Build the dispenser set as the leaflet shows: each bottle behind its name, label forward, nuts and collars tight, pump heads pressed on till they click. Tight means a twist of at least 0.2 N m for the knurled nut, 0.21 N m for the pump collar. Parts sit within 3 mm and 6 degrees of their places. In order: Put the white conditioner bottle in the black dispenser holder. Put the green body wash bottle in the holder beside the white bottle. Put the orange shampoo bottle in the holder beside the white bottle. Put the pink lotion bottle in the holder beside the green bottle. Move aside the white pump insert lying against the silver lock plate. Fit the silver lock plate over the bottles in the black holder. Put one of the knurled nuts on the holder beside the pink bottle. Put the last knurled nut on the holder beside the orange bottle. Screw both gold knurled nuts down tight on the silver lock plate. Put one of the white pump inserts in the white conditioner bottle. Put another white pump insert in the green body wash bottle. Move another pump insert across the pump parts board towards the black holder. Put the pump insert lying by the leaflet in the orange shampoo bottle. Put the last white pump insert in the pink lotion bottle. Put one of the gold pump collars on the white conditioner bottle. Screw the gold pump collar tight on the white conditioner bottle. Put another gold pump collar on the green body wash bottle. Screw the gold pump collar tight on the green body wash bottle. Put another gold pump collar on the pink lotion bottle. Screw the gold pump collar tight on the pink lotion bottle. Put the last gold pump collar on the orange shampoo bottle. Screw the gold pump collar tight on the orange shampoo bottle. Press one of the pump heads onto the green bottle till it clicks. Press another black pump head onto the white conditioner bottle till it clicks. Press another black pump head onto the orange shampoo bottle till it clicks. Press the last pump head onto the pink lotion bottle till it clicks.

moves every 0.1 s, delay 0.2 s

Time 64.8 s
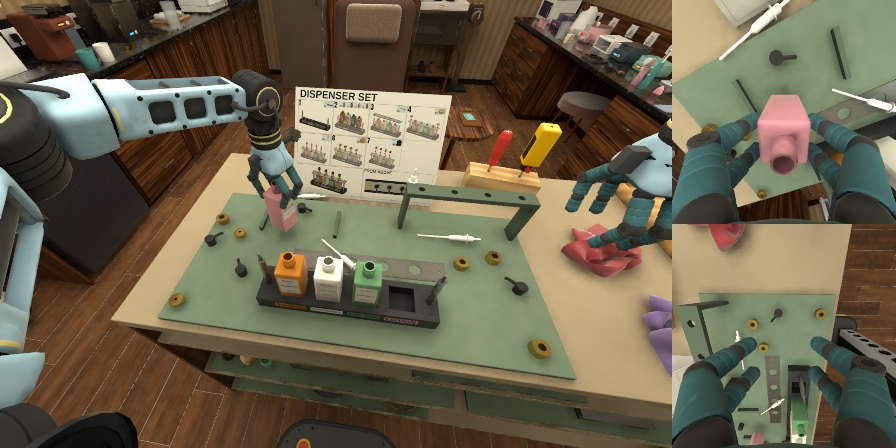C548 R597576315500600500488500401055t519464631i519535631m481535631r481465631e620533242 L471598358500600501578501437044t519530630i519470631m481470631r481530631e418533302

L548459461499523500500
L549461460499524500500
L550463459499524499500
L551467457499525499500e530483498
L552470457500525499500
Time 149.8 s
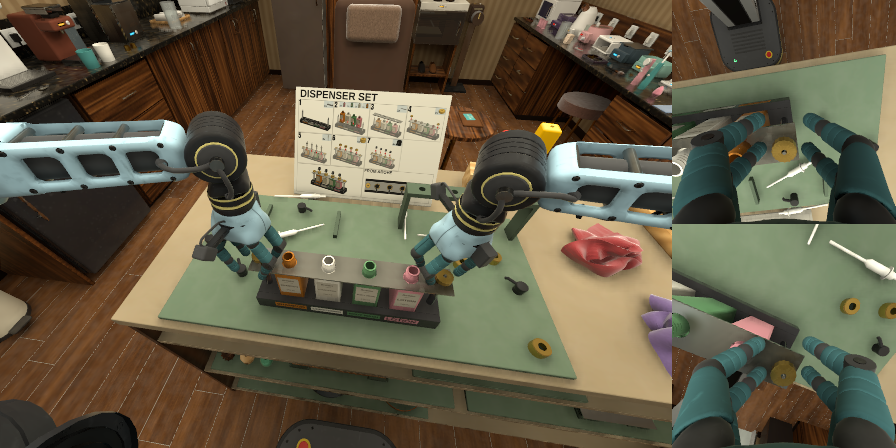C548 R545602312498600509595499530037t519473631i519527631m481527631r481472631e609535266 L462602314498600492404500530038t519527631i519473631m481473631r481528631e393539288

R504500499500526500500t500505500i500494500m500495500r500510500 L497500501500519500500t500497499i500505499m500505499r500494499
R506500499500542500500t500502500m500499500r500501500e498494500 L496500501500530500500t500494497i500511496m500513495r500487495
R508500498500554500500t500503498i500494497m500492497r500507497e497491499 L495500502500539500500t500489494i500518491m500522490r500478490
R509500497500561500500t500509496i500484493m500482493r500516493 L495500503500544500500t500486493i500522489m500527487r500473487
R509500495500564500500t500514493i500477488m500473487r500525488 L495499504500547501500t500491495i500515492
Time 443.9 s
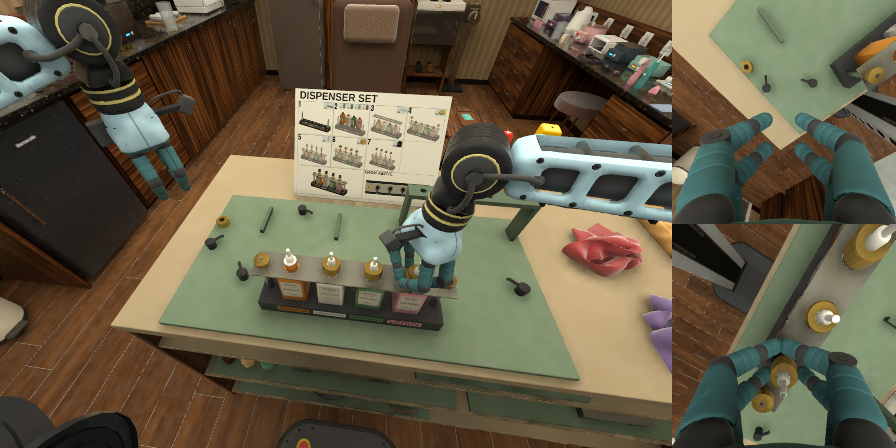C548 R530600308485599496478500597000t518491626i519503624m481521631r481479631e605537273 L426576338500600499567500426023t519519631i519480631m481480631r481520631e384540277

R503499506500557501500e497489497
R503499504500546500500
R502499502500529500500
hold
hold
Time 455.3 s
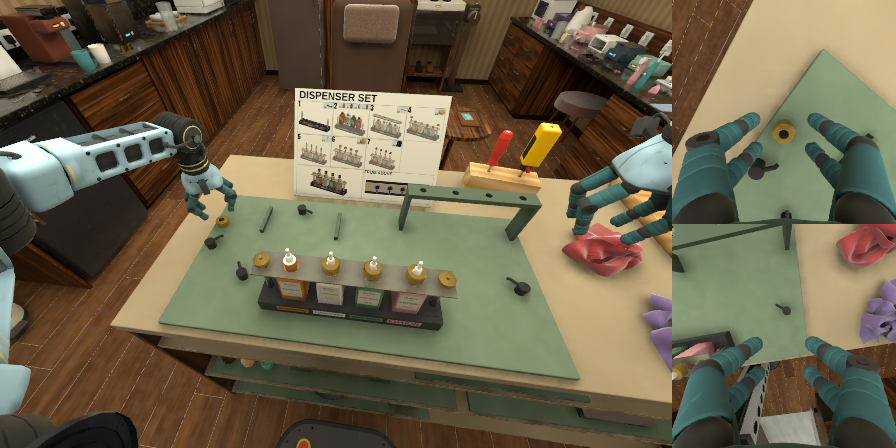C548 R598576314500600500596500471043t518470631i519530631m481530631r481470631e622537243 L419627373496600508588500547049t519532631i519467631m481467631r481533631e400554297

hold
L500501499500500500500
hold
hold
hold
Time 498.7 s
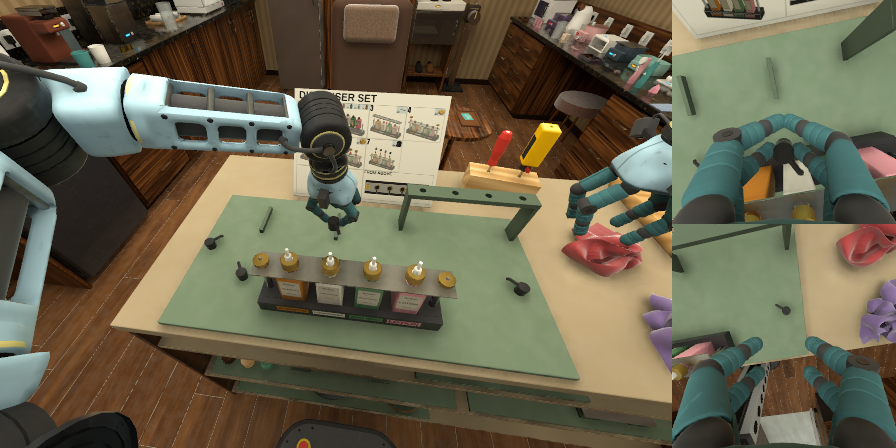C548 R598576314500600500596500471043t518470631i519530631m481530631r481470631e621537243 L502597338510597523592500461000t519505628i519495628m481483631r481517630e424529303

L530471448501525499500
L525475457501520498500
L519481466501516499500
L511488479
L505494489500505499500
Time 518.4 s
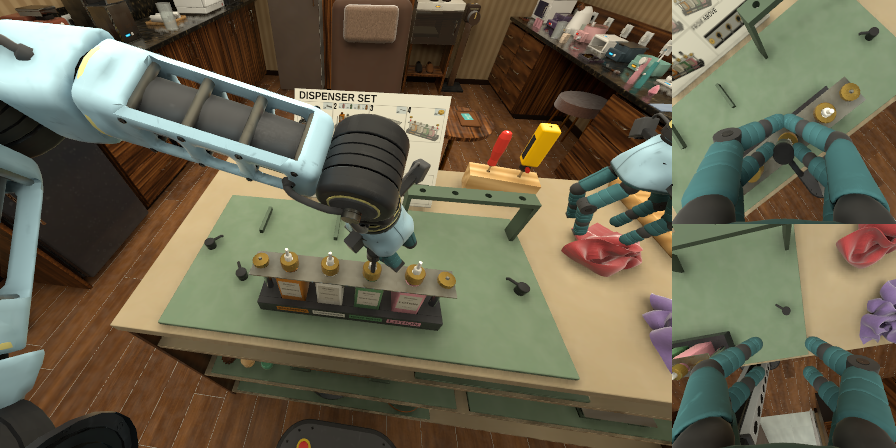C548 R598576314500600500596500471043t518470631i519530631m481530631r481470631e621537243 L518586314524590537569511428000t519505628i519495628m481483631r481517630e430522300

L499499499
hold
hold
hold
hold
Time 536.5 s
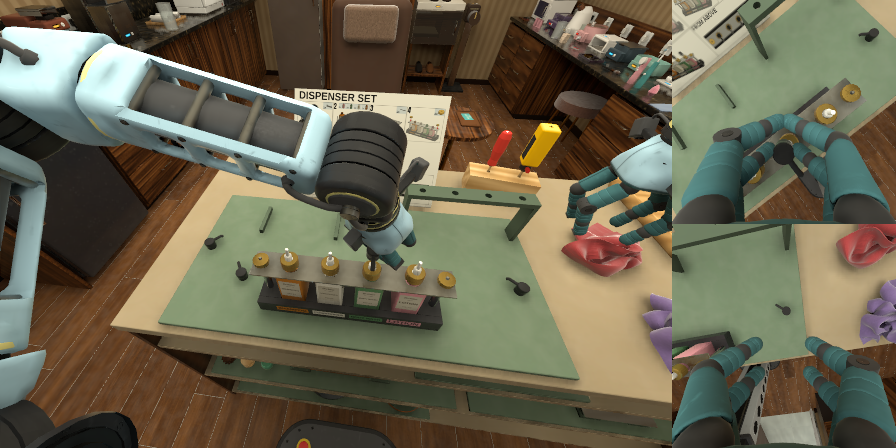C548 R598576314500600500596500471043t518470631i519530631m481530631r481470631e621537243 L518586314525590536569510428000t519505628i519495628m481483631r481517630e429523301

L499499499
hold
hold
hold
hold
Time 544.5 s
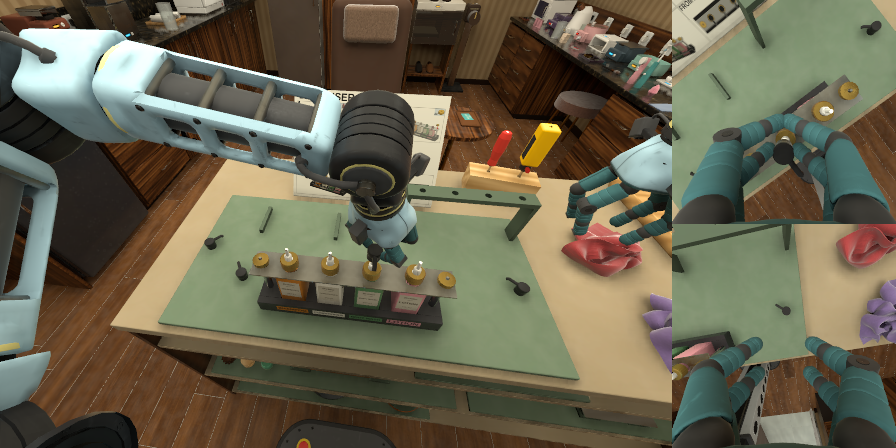C548 R598576314500600500596500471043t518470631i519530631m481530631r481470631e621537243 L518586314520594528571505430000t519505628i519495628m481483631r481517630e431524301

L499503499
L499502499
L498503499
L498503499
L498503499
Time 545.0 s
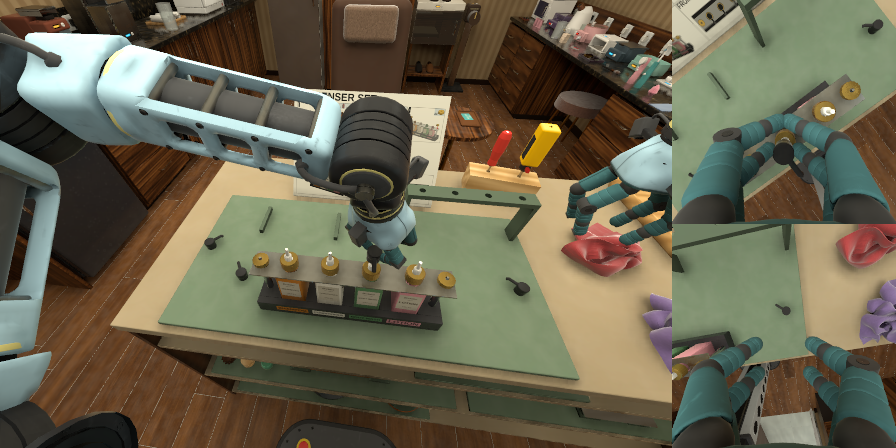C548 R598576314500600500596500471043t518470631i519530631m481530631r481470631e621537243 L518587314520594528571505430000t519505628i519495628m481483631r481517630e431525302

L499503499
hold
hold
hold
hold
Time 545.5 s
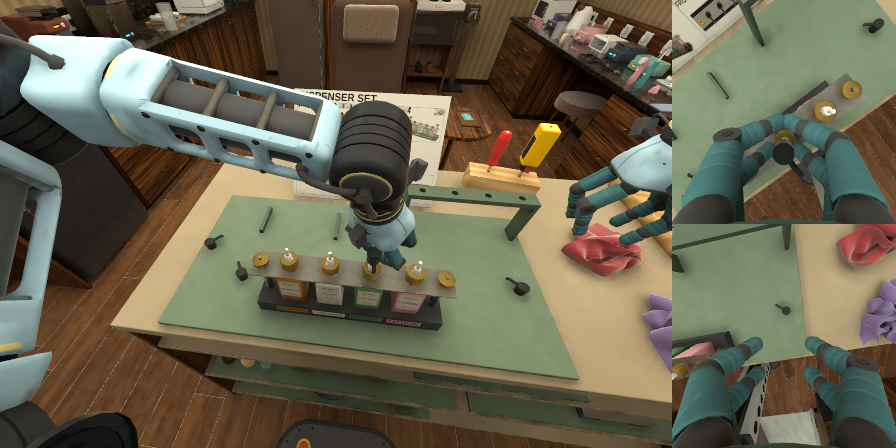C548 R598576314500600500596500471043t518470631i519530631m481530631r481470631e621537243 L518588314520594528571505430000t519505628i519495628m481483631r481517630e431525302

L498502500t500485491i500523484m500533481r500468482
Lt500483489i500526482m500536478r500465479
L498503499t500483489i500526481m500536478r500464478
L498504499t500482488i500527480m500537476r500463477
L498505499i500528480m500538476
L498506499i500528479r500463476
L498507499
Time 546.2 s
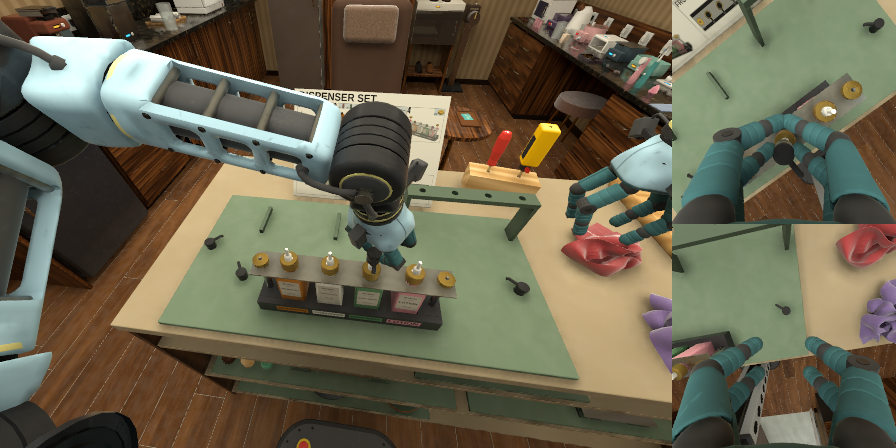C548 R598576315500600500596500471043t518470631i519530631m481530631r481470631e621537243 L518588314521594528571505430000t519505628i519495627m481484630r481516630e431525302

L498507499
L498507500
L498507499
hold
L498504499
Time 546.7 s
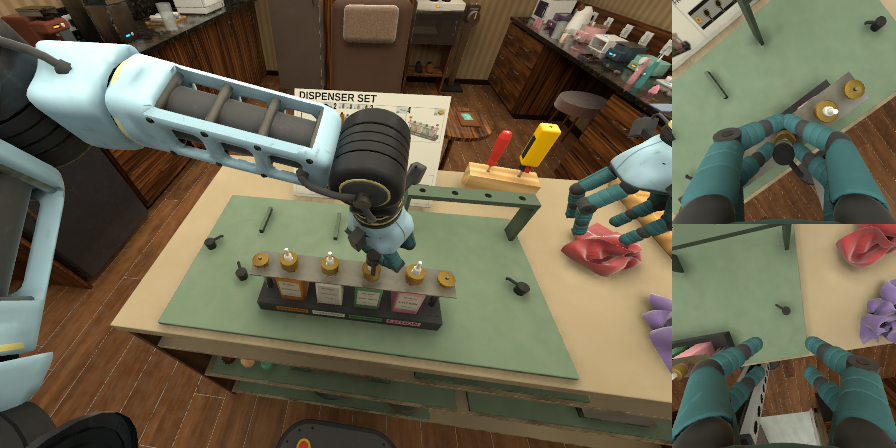C548 R598576315500600500596500471043t518470631i519530631m481530631r481470631e621537243 L518590314521594528571505430000t519505628i519495627m481484630r481516630e431526302

hold
hold
L498503499
hold
hold
L499500499
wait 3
L499499499
hold
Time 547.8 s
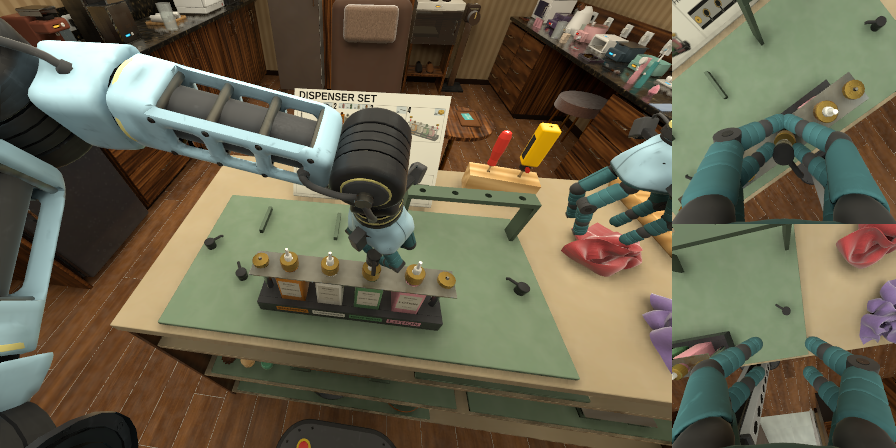C548 R598576314500600500596500471043t518470631i519530631m481530631r481470631e621537243 L518590314520594528571505430000t519505628i519495627m481483630r481516630e431525302

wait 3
L498502499500499500500t500484490i500525482m500536478r500465479
L498504499t500496497i500511493m500522490r500479490
Lt500513502i500490502m500501499r500499499
Lt500519503i500480504m500492501r500509501
Lt500517503m500491501r500509501
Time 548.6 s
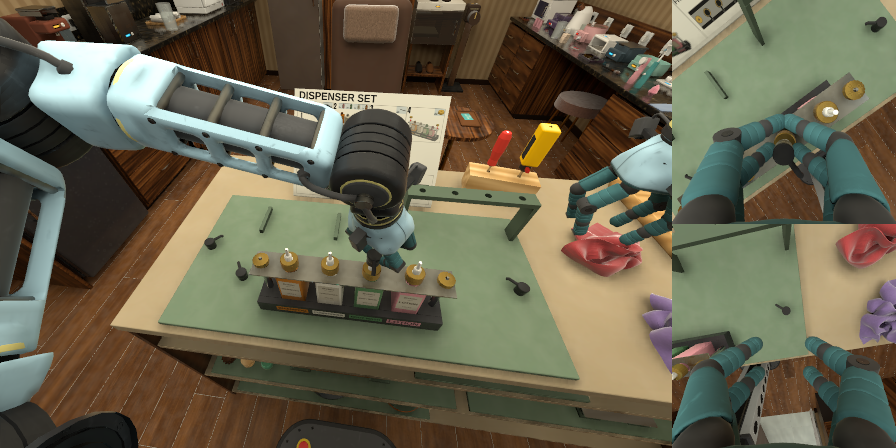C548 R598576314500600500596500471043t518470631i519530631m481530631r481470631e621537243 L518590314520594528572505430000t519508628i519494627m481482630r481517630e431526302

Lm500492501r500509502
Lm500496500r500504501
Lm500499500r500501500
Lm500501500r500499500
hold
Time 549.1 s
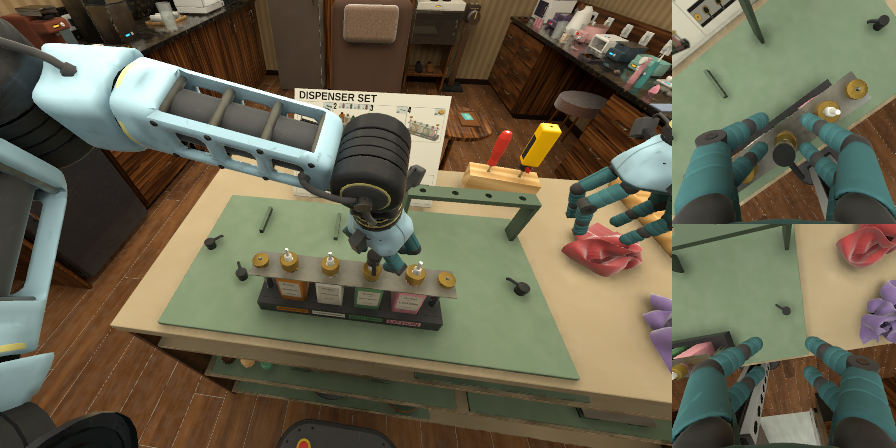C548 R598576314500600500596500471043t518470631i519530631m481530631r481470631e621537243 L518591314520594528572505430033t519525631i519476631m481474631r481526631e431526302

L498493499t500503500i500496500m500498500r500502500
L498482499500499500500
L489472502499498500500i500497500
L473468506497496501500
L454473511494494502500
L440482514492492503500
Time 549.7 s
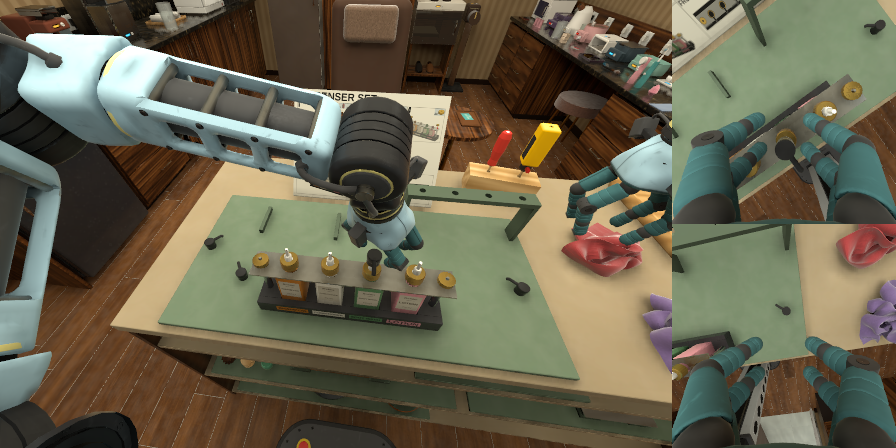C548 R598576314500600500596500471043t518470631i519530631m481530631r481470631e621537243 L516585314520594528573505431039t519528631i519472631m481473631r481527631e427524301

L433493516490491504500
L430501517490490504500e452514484
L430509517490490505500e455516482
L431515517491490505500e458518481
L432521516491490505500e464521482
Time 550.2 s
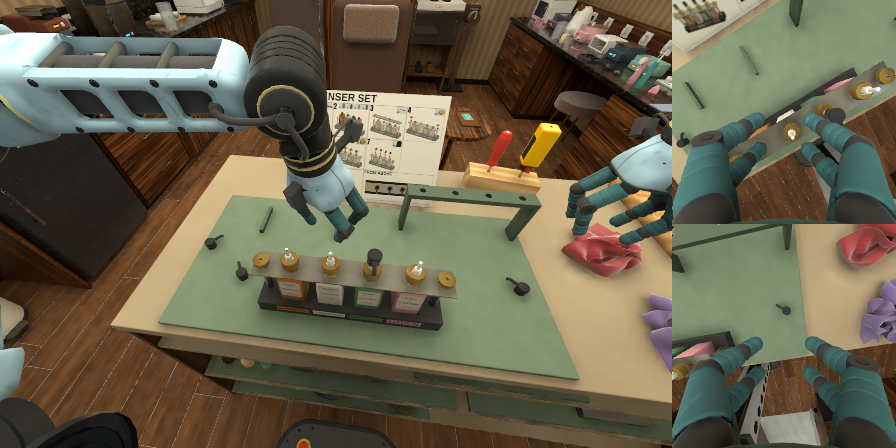C548 R598576314500600500596500471043t518470631i519530631m481530631r481470631e622537243 L491579321514597518580500440040t519528631i519472631m481472631r481528631e407529294

L434526516492490505500e467522482
L436531515492490506500
L437535515492490506500
L443542513493491506500
L451551511495493505500
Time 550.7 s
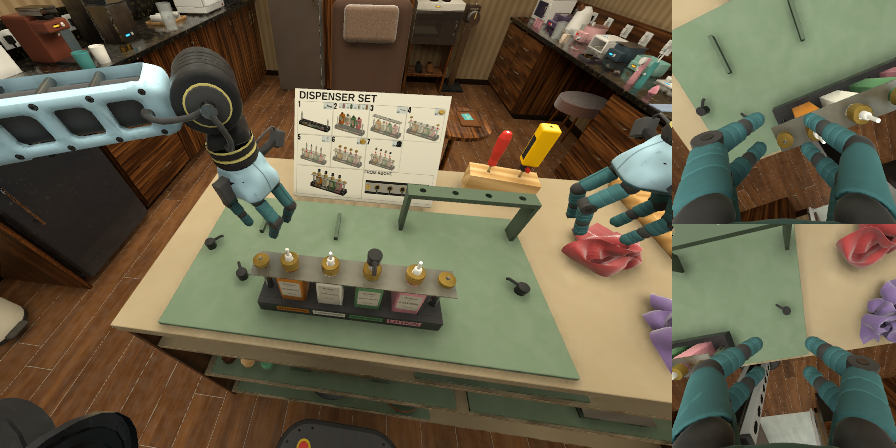C548 R598576314500600500596500471043t518470631i519530631m481530631r481470631e622537243 L463589328506600507588498452040t519528631i519472631m481472631r481528631e392538286

L465557508496495504500
L479560504e496517500
L490555501e501512504
L496545499e501510504
L498531498
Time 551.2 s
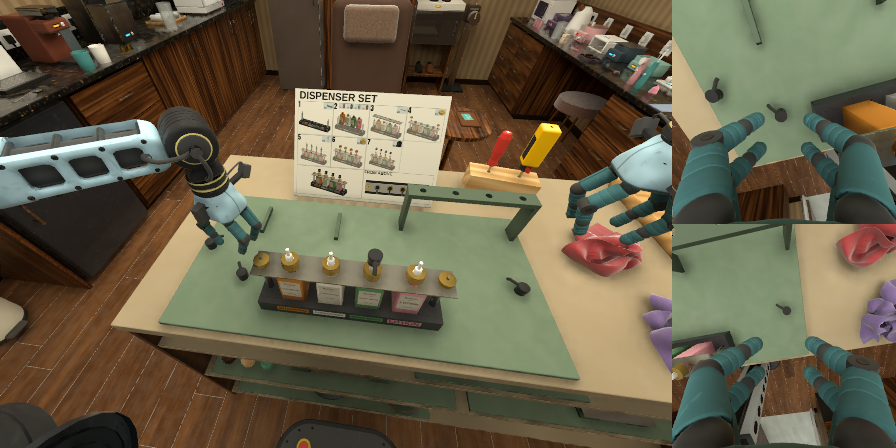C548 R598576314500600500596500471043t518470631i519530631m481530631r481470631e622537243 L447611332500600500592500460040t519528631i519472631m481472631r481528631e388546284

L499517498
hold
hold
hold
hold
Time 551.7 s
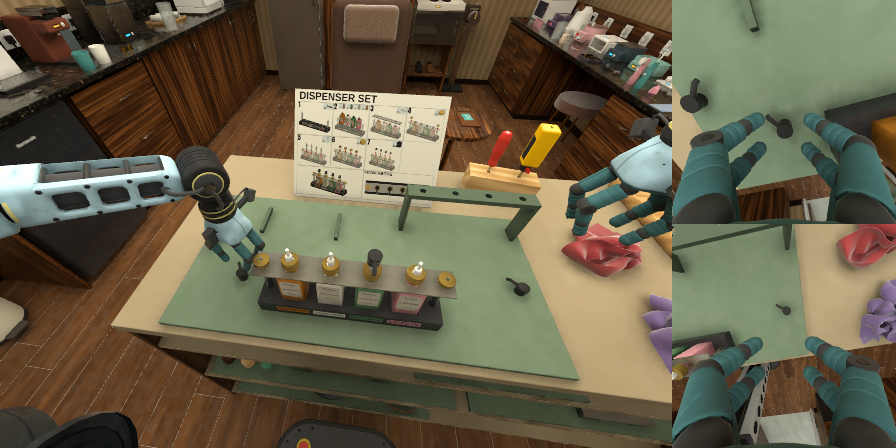C548 R598576314500600500596500471043t518470631i519530631m481530631r481470631e622537243 L446622332500600500592500460040t519528631i519472631m481472631r481528631e388549285

L500511500
L501523500500499500500
L501529500
L501526499
L500517499
L500508499501500499500
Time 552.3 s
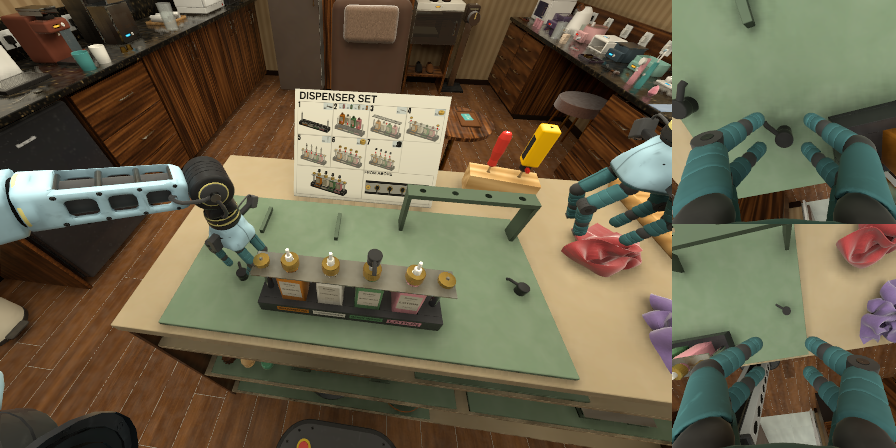C548 R598576314500600500596500471043t518470631i519530631m481530631r481470631e622537243 L447629332499600500592500461040t519528631i519472631m481472631r481528631e390551287

hold
hold
hold
Lt500495500i500505500m500505500r500494500
L499499499500499500500
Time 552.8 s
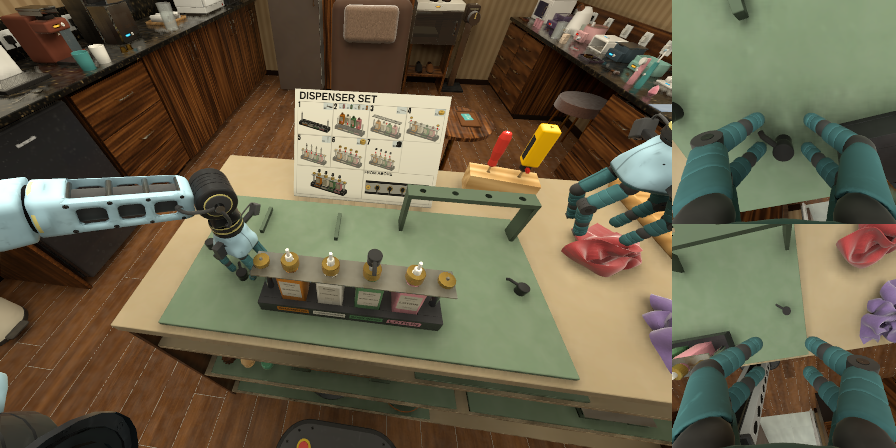C548 R598576314500600500596500471043t518470631i519530631m481530631r481470631e622537243 L447632332500600500592500461040t519528631i519472631m481472631r481528631e390552287

Lt500495500i500505500m500505500
L499499499500500500500t500495500i500505500m500505500r500494500
L500500499500501500500t500495500i500505500m500505500r500494500
L500500499t500495500i500505500m500505500r500494500
Lt500495500i500505500m500505500r500494500
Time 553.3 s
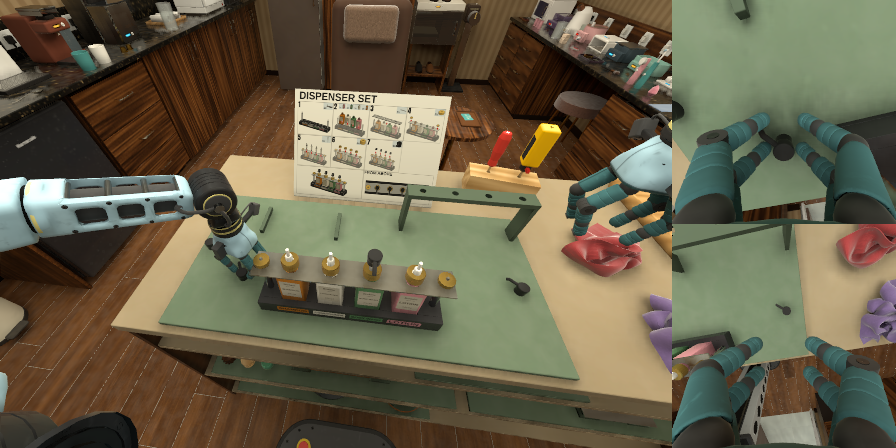C548 R598576314500600500596500471043t518470631i519530631m481530631r481470631e622537243 L446632332500600500592500461025t519520631i519479631m481479631r481519631e389552287

Lt500495500i500505500m500501500r500499500
Lt500495500i500505500m500500499
Lt500495500i500505500m500500499r500500499
Li500505500
Lt500497499i500506498m500509498r500490497
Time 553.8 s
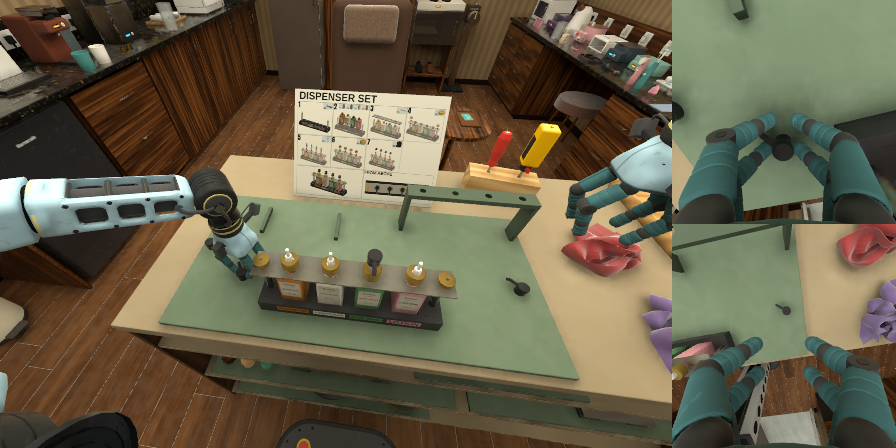C548 R598576314500600500596500471043t518470631i519530631m481530631r481470631e622537243 L447632332500600500592500461008t519511631i519487631m481480631r481518632e389552287

Lt500492496i500514493m500519494r500480493
L500499499500499500500t500487492i500522487m500528488r500472487
Lt500488493m500528487r500472486
hold
L499497499500495500500
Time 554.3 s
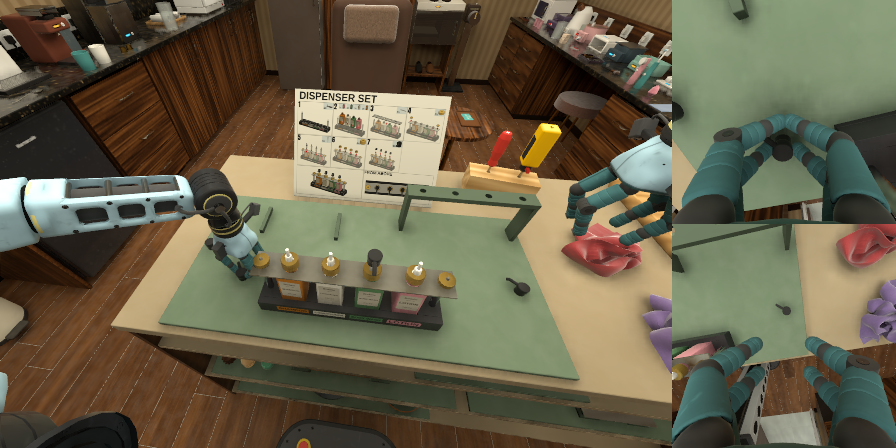C548 R598576314500600500596500471043t518470631i519530631m481530631r481470631e622537243 L447632332500600500592500461000t519506628i519496627m481482631r481516631e390552287

L499492499500488500500
L500487499500477500500
L502483500500466500500
L506477501500457500500e503490502
L513470504500453500500
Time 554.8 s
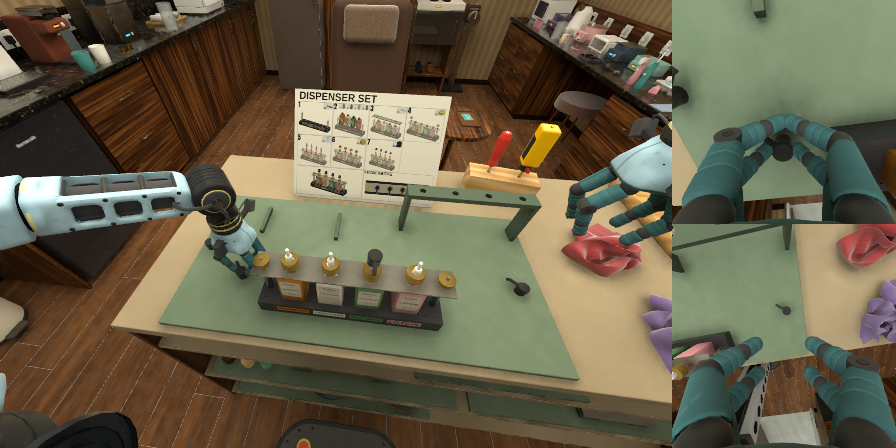C548 R598576314500600500596500471043t518470631i519530631m481530631r481470631e622537243 L447629332500600500599500484000t519506628i519496627m481482631r481516631e389551287

L523460507500452500500
L531451510500451500500
L538446510500451500500
L541445508500451500500e531473520
L542448502500451500500e531472517
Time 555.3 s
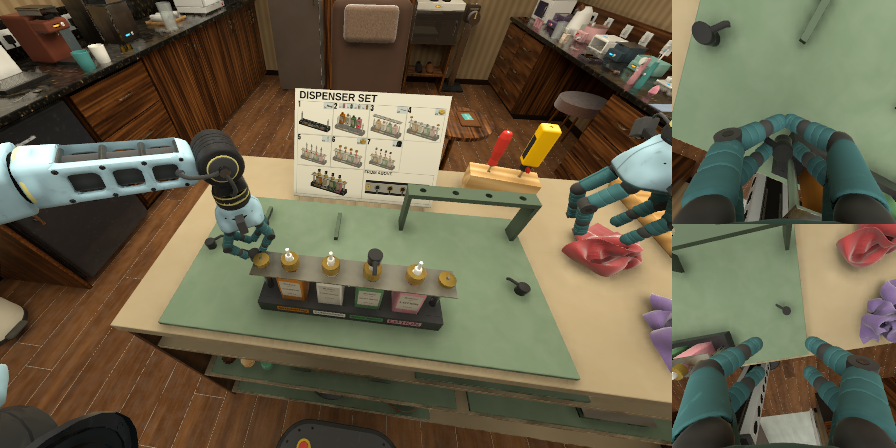C548 R598576314500600500596500471043t518470631i519530631m481530631r481470631e622537243 L457611336500600500586500552000t519506628i519496627m481482631r481516631e395544291

L541454494500451500500e529474513
L539461484500451500500e526476509
L537468475500451499500e523477505
L536473468500451499500
L536478462500451499500
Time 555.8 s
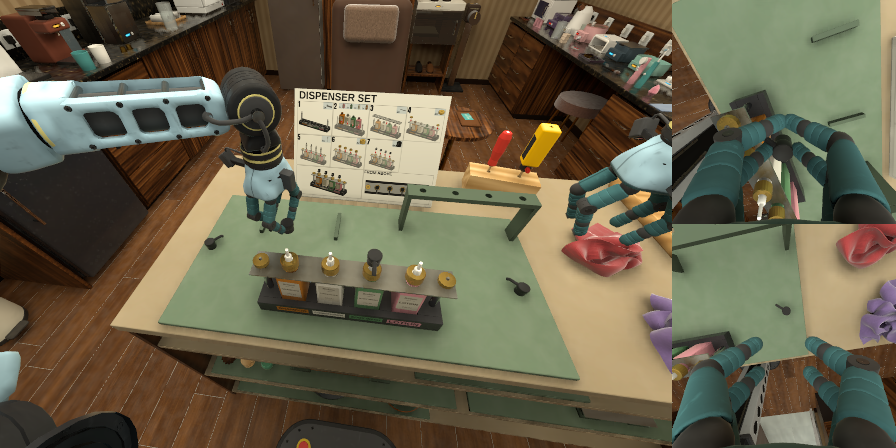C548 R598576314500600500596500471043t518470631i519530631m481530631r481470631e621537243 L474592333499600500530500596000t519506628i519496627m481482631r481516631e407533296

L534482459499452499500
L532486456499454499500
L527490459499460499500
L521493466499468500500
L513496477499479500500
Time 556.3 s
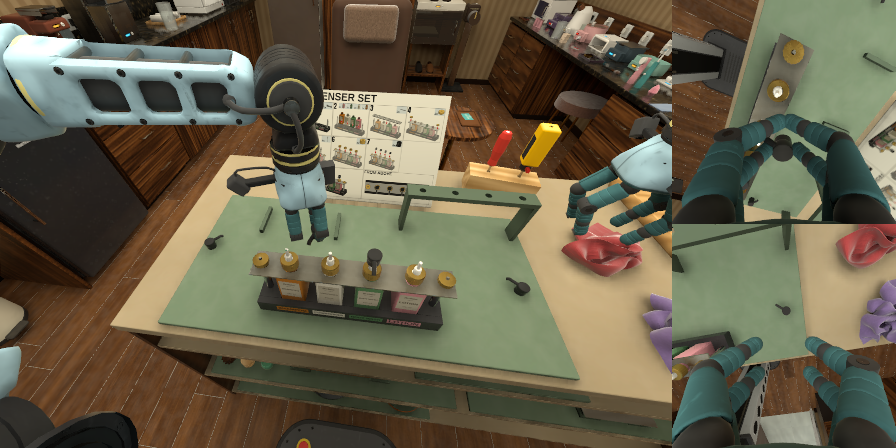C548 R598576314500600500596500471043t518470631i519530631m481530631r481470631e621537243 L488585316499600501462499593000t519506628i519496627m481482631r481516631e415524296

L506498487499489500500
hold
hold
L499500499500500499500
hold
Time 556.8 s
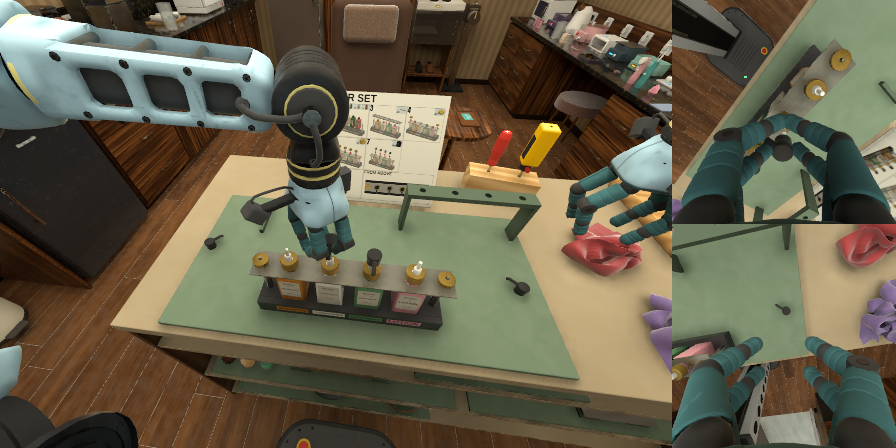C548 R598576314500600500596500471043t518470631i519530631m481530631r481470631e621537243 L492584310499600500445500584000t519506628i519496627m481482631r481516631e418521296

hold
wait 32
L497503499501499499500e499498498
L496507499
L496509499
L497509499501500499500
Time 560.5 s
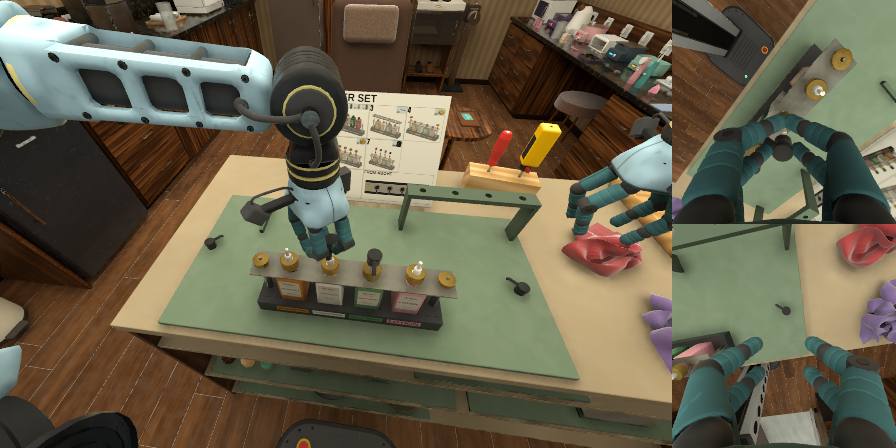C548 R598576314500600500596500471043t518470631i519530631m481530631r481470631e621537243 L492585311500600500445500583000t519506628i519496627m481482631r481516631e417521295

hold
hold
hold
hold
hold
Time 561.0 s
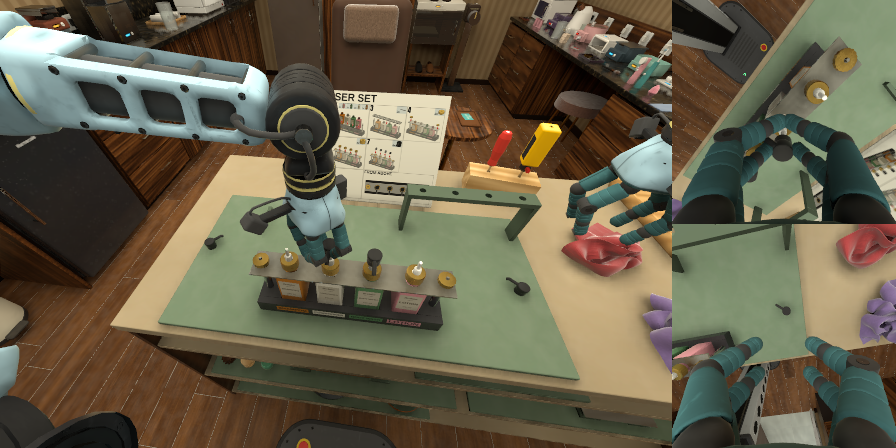C548 R598576314500600500596500471043t518470631i519530631m481530631r481470631e621537243 L492587311501600501445500583000t519506628i519496627m481482631r481516631e416521296

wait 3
L498500499499501500500
L498501499
hold
L499502499
L499503499
L499503499
L499503499
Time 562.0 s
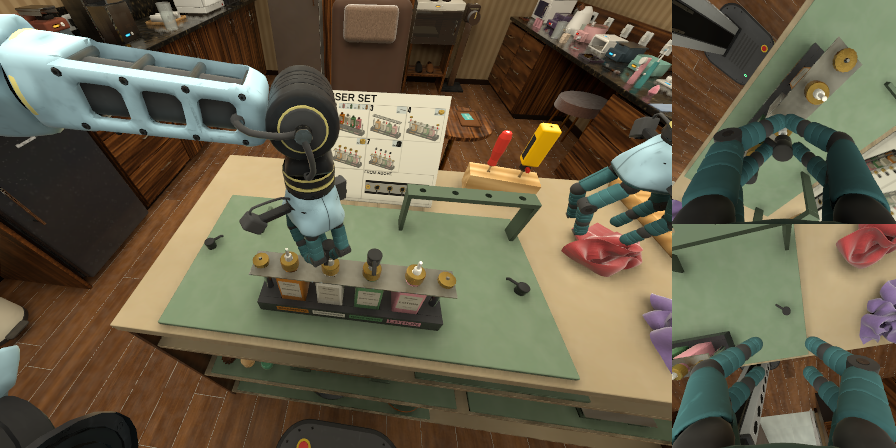C548 R598576314500600500596500471043t518470631i519530631m481530631r481470631e621537243 L491588311501600500446500584000t519506628i519496627m481482631r481516631e416522296

L499503499
L499503499
L499503499
L499504499
hold
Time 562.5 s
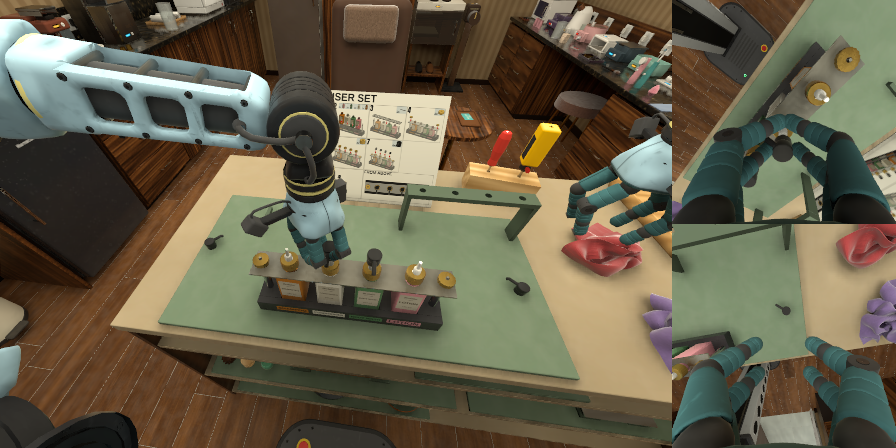C548 R598576314500600500596500471043t518470631i519530631m481530631r481470631e621537243 L491589311501600500446500584000t519506628i519496627m481482631r481516631e416522296

hold
L499500499
hold
hold
hold
hold
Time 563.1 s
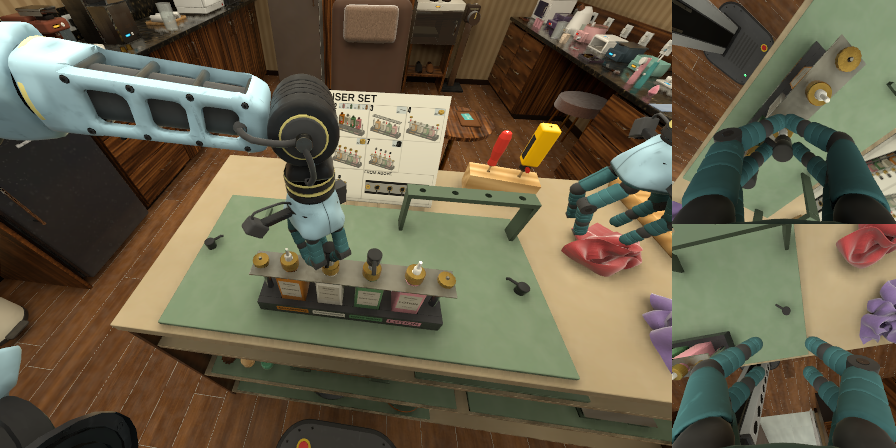C548 R598576314500600500596500471043t518470631i519530631m481530631r481470631e621537243 L491589311501600500446500584000t519506628i519496627m481482631r481516631e416522296

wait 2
Lt500486492i500522486m500534481r500467480
Lt500482489i500527480m500539475r500461474
L498501499m500540475
L498502499t500482489
L498504499r500461474
L499505499
L499506499
L499506500
L499507500
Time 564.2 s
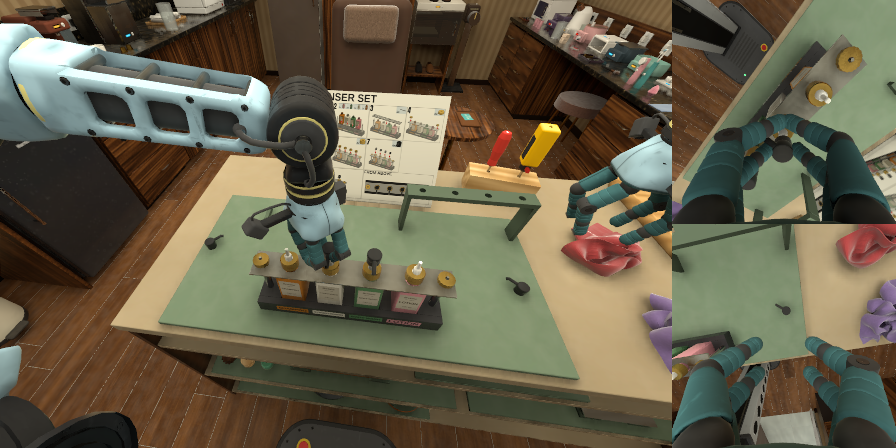C548 R598576315500600500596500471043t518470631i519530631m481530631r481470631e621537243 L491590311502600501445500584000t519506628i519496627m481482631r481515631e416523297

L498507499
L498506499
L498503499
hold
L499502499
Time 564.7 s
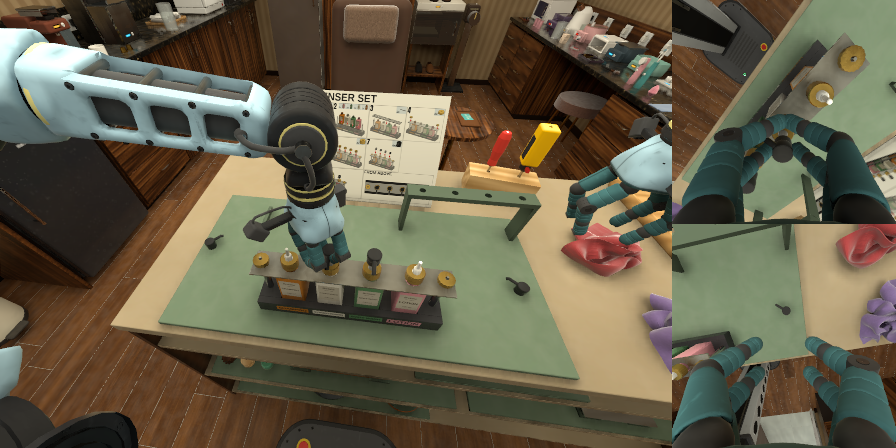C548 R598576315500600500596500471043t518470631i519530631m481530631r481470631e621537243 L491591311502600500446500584000t519506628i519496627m481482631r481515631e416523297

hold
hold
L499500499500500500500
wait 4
L499500499
hold
hold
hold
L499501499500499500500t500484490i500525482m500538477r500463476
L498502499t500495497i500512493m500525488r500476488
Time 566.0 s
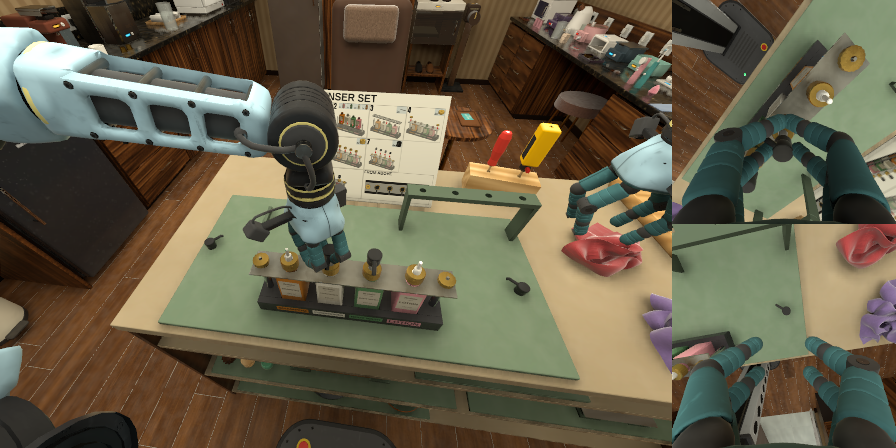C548 R598576314500600500596500471043t518470631i519530631m481530631r481470631e621537243 L492591311502600500446500584000t519506628i519496627m481482631r481515631e416523297

L498502499500499501500t500511502i500490502m500504498r500498498
Lt500518503i500479504m500493500r500509500
Lt500516503m500492500r500510500
Lm500492501r500510501
Lm500497501r500504501
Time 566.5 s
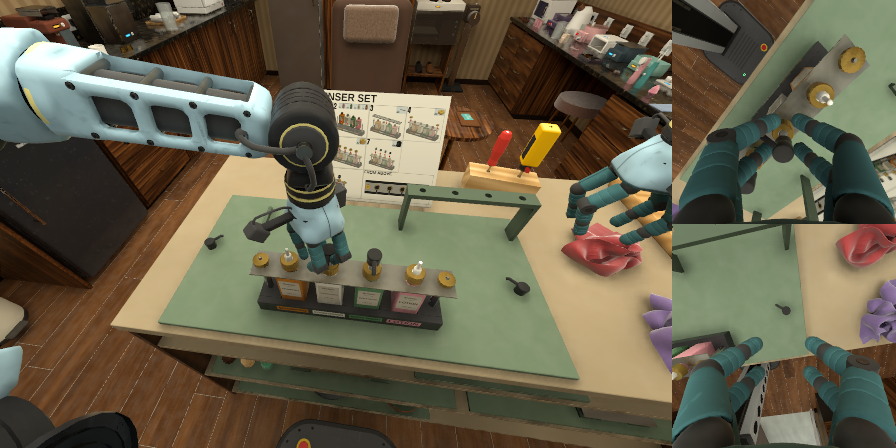C548 R598576314500600500596500471043t518470631i519530631m481530631r481470631e621537243 L491591311501600500445500583024t519521630i519481630m481477631r481522631e416523297

L499500499r500501500
Lm500501500r500499500
hold
L499493499500496499500t500504500i500496500m500498500r500502500
L498481500500488499500
L488474504500480500500i500497500
